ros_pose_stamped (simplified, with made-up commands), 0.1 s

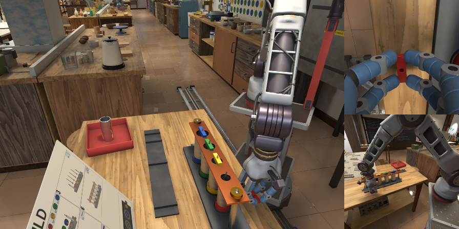R 828 144 44, 0 0 -100, 70 -71 0, 7, tips 18 -12 146, 18 11 146, -18 13 146, -18 -10 146. Base. Camera 1343 219 572, -71 -51 -48, -57 82 -2
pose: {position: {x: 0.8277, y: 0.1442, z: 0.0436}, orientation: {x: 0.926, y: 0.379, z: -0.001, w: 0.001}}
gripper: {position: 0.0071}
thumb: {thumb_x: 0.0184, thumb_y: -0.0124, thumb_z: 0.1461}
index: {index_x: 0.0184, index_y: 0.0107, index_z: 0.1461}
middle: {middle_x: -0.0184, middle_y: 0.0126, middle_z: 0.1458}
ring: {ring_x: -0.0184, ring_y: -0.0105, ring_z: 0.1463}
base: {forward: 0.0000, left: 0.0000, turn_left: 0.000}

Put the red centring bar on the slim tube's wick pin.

pose: {position: {x: 0.8306, y: 0.1407, z: 0.0846}, orientation: {x: 0.927, y: 0.375, z: -0.001, w: 0.001}}
gripper: {position: 0.0000}
thumb: {thumb_x: 0.0183, thumb_y: -0.0034, thumb_z: 0.1426}
index: {index_x: 0.0184, index_y: -0.0034, index_z: 0.1406}
middle: {middle_x: -0.0184, middle_y: -0.0010, middle_z: 0.1405}
ring: {ring_x: -0.0184, ring_y: 0.0040, ring_z: 0.1399}
base: {forward: -0.0001, left: 0.0000, turn_left: 0.000}
